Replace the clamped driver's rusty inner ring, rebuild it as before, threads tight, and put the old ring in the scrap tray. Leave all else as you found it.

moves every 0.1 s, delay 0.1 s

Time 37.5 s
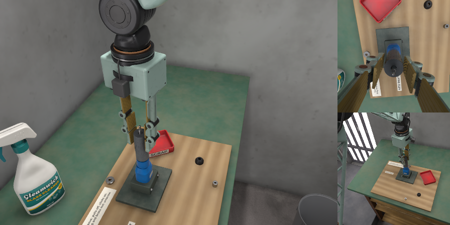C538 R480624382500600500572500431045e570470349

R500500500500541500500
R500500500500541500500
R500500500500541500500
R500500500500541500500
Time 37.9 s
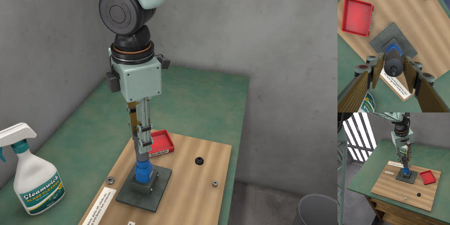C538 R480624382500600500520500402045e570470349

R500500500500539500500
R500500500500525500500
hold
hold
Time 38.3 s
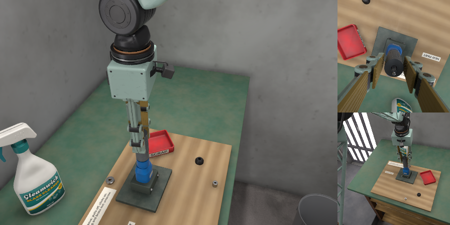C538 R480624382500600500483500402045e570470349

hold
R500500500500499500460
R500500500500496500460
R500500500500482500460
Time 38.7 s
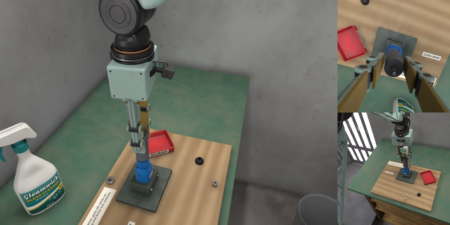C538 R480624382500600500485500401037e570470349

R500500500500467500463
R500500500500460500500
R500500500500459500500
R500500500500459500500
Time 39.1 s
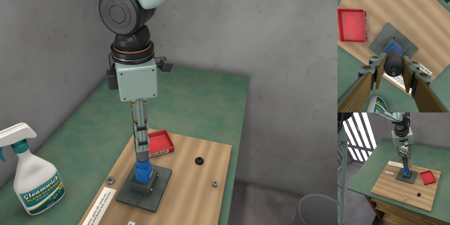C538 R480624382500600500537500407035e570470349

R500500500500459500500
R500500500500459500500
R500500500500459500500
R500500500500459500500
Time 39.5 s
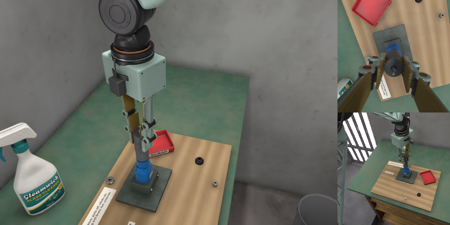C538 R480624382500600500583500445035e570470349

R500500500500459500500
R500500500500458500500
R500500500500458500500
R500500500500459500500
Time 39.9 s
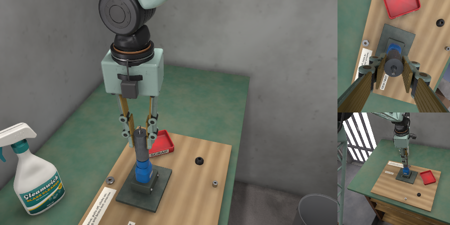C538 R480624382500600500600500503035e570470349

R500499500500459500500
R500499500500459500500
R500499500500459500500
R500499500500459500500
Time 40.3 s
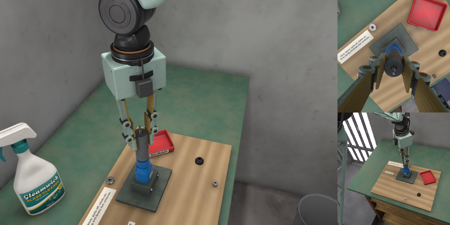C538 R480624382500600500581500559035e570470349

R500499500500459500500
R501499500500459500500
R501499500500459500500
R501499500500459500500
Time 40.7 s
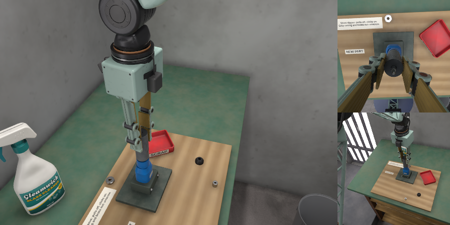C538 R480624382500600500532500595035e570470349

R500499500500459500500
R500498500500459500500
R501498500500459500500
R501498500500459500500
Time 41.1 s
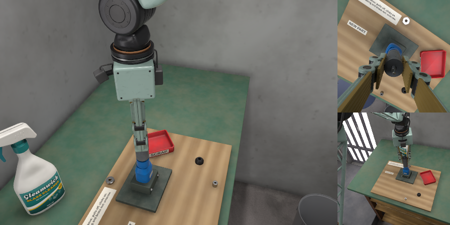C538 R480624382500600500466500594035e570470349

R501498500500458500500
R500498500500458500500
R500498500500459500500
R500498500500459500500
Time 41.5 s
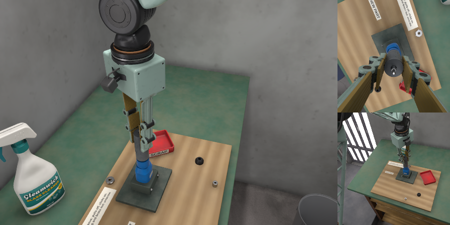C538 R480624382500600500423500563035e570470349

R501498500500459500500
R500498500500459500500
R500497500500459500500
R500497500500459500500
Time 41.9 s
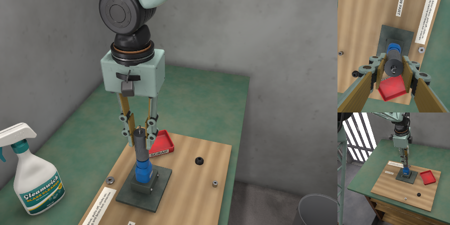C538 R480624382500600500400500508035e570470349

R500497500500459500500
R500497500500459500500
R500497500500459500500
R500497500500459500500
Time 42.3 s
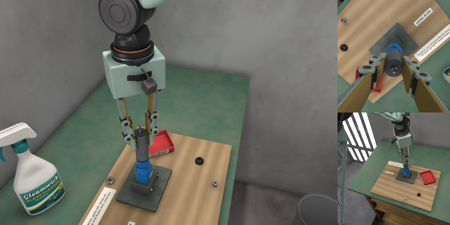C538 R480624382500600500418500443035e570470349

R500497500500459500500
R500497500500461500500
R500497500500475500500
hold
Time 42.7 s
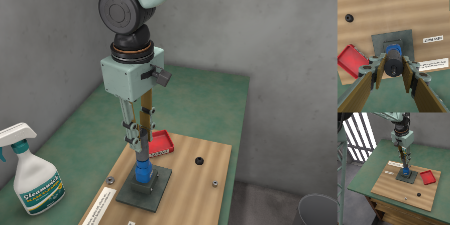C538 R480624382500600500449500414035e570470349

hold
hold
R500500500500500500500
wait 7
R500498500500501500510
R500497500500504500500
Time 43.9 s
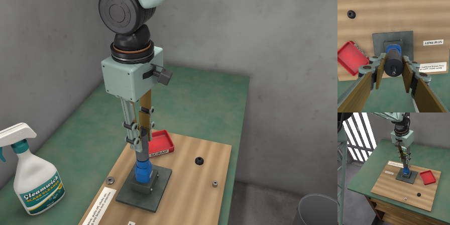C538 R480624382500600500450500413035e570470349

R500497500500518500500
R500499500500532500500
R500501500500540500500
R500501500500542500500
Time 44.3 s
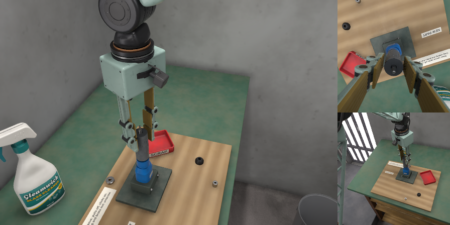C538 R480623382500600500420500439045e571470349

R500501500500542500500
R500500500500541500500
R500500500500541500500
R500500500500541500500
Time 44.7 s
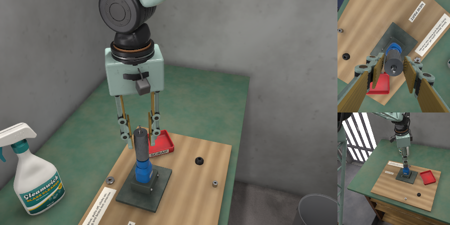C538 R480623382500600500400500496045e571470349

R500501500500542500500
R500500500500542500500
R500500500500541500500
R500500500500541500500
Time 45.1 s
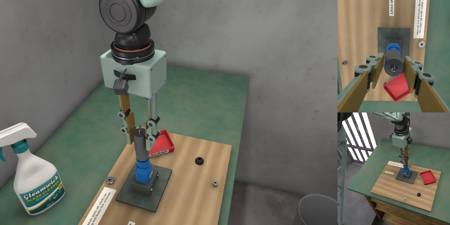C538 R480623382500600500416500555045e571470349

R500501500500541500500
R500501500500541500500
R500501500500542500500
R501500500500542500500
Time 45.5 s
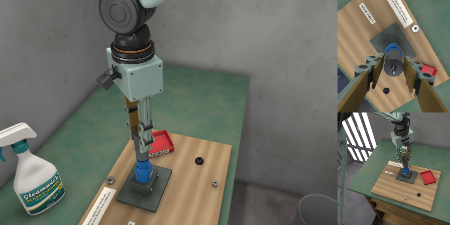C538 R480624382500600500470500595045e570470349

R500500500500541500500
R500500500500541500500
R500500500499541500500
R500500500499541500500
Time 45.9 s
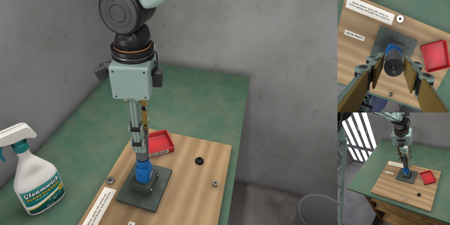C538 R480624382500600500530500595045e570470349

R500500500500536500500
R500501500500521500500
R500500500500507500500
hold
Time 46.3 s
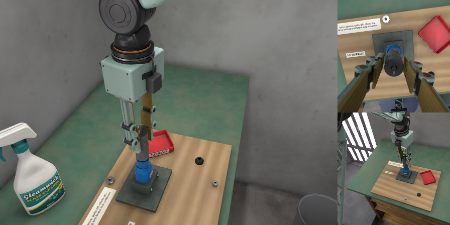C538 R480624382500600500554500584045e570470349

hold
R500500500500499500460
R500500500500496500460
R500500500500482500460
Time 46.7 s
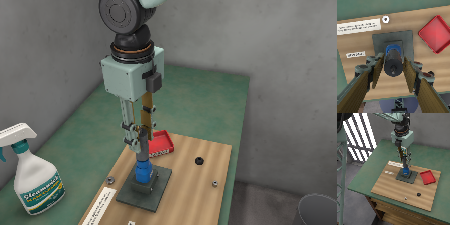C538 R480624382500600500552500585045e570470349

R500500500500467500500
R500500500500460500490
R500500500500459500490
R500499500500458500490
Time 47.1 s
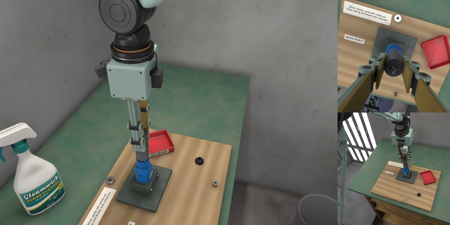C538 R480624382500600500502500600035e570470349

R500499500500458500500
R500499500500459500500
R500499500500459500500
R500499500500458500500
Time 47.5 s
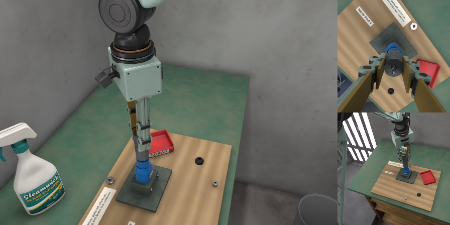C538 R480624382500600500444500583035e570470349

R500499500500458500500
R500498500500459500500
R500498500500459500500
R500498500500458500500
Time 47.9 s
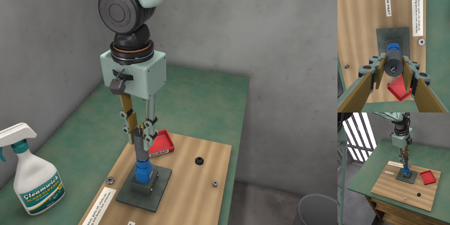C538 R480624382500600500404500528035e570470349

R500498500500458500500
R500498500500459500500
R500498500500459500500
R500498500500458500500
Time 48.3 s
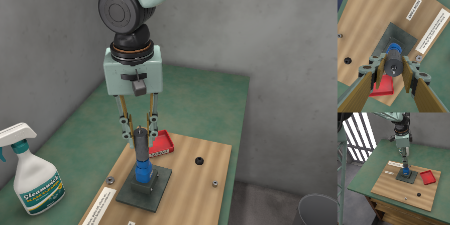C538 R480623382500600500405500468035e570470349

R500497500500458500500
R500497500500459500500
R500497500500459500500
R500497500500463500500
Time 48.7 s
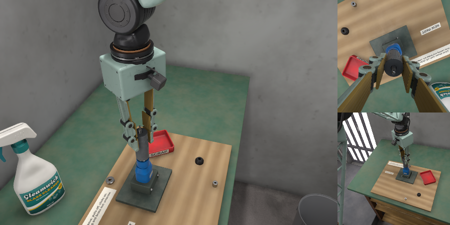C538 R480623382500600500435500424035e570470349

R500497500500478500500
hold
hold
R500500500500500500500
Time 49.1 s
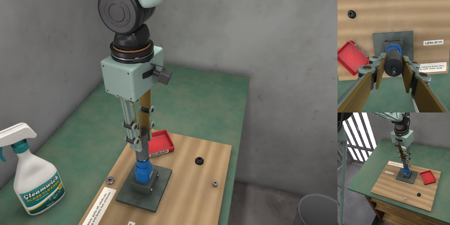C538 R480623382500600500451500413035e570470349

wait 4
R500498500500501500510
R500497500500504500500
R501498500500518500500
R500500500500533500500
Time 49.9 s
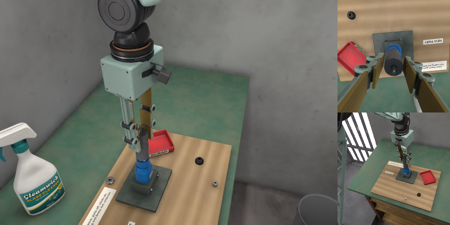C538 R480623382500600500441500419045e571470349

R500501500500541500500
R500500500500542500500
R500501500500542500500
R500501500500542500500
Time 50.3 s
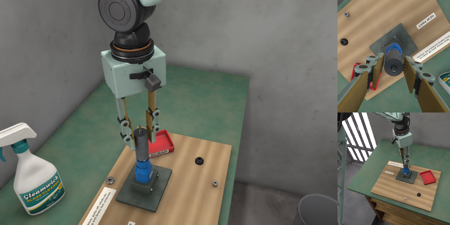C538 R480623382500600500406500467045e571470349

R500501500500542500500
R500500500500542500500
R500500500500542500500
R500500500500542500500
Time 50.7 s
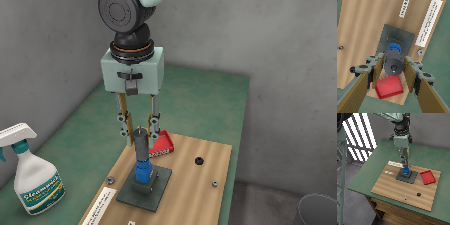C538 R480623382500600500404500528045e571470349

R500500500500542500500
R500500500500542500500
R500501500500542500500
R500501500500542500500
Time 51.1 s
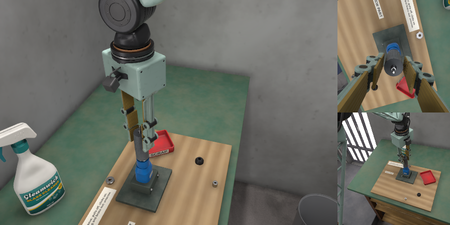C538 R480623382500600500445500583045e571470349

R500501500500542500500
R500500500500540500500
R500500500500526500500
R500500500500510500500
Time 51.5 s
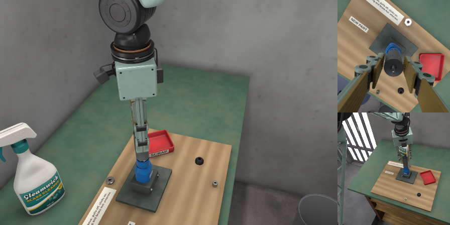C538 R480623382500600500487500599045e570470349

hold
hold
R500500500500499500460
R500500500500496500460
R500500500500482500460
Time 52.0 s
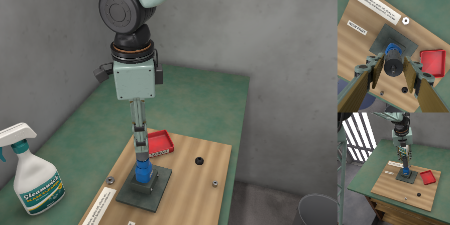C538 R480623382500600500487500599045e570470349

R500499500500467500500
R500499500500459500490
R500499500500458500490
R500499500500458500490
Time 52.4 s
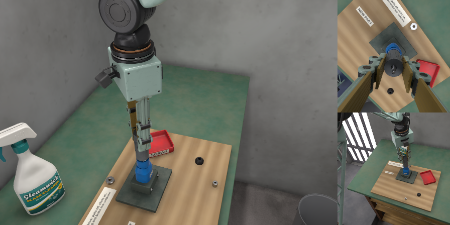C538 R480623382500600500443500582035e571470349

R500498500500458500500
R500498500500458500500
R500498500500458500500
R500498500500458500500
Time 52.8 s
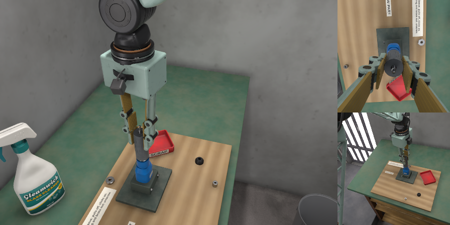C538 R480623382500600500404500527035e571470349

R500498500500458500500
R500497500500458500500
R501498500500458500500
R500500500500458500500
